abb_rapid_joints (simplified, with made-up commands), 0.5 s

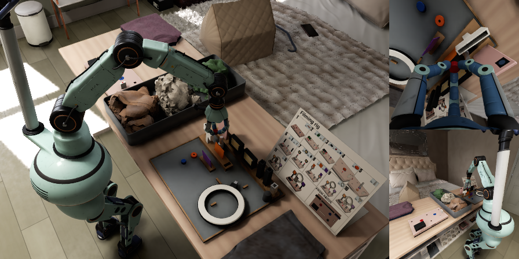R joints 49 34 85 8 56 -45, 363 -423 960, 1 0 -100, 99 -15 1, 16, tips 0 -16 146, 14 8 146, -14 8 146. Torso joints 266. Base. Camera -498 -999 2098, 53 42 -74, 62 -78 -1
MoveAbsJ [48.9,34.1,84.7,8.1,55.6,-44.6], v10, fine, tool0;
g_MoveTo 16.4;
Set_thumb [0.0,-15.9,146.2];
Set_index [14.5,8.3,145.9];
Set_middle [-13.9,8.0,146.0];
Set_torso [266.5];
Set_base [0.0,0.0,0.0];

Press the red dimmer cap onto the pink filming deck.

MoveAbsJ [37.6,23.2,97.3,6.8,52.9,-42.4], v300, fine, tool0;
g_MoveTo 1.4;
Set_thumb [0.0,-0.6,138.5];
Set_index [-4.3,-2.6,134.2];
Set_middle [5.2,-3.1,134.0];
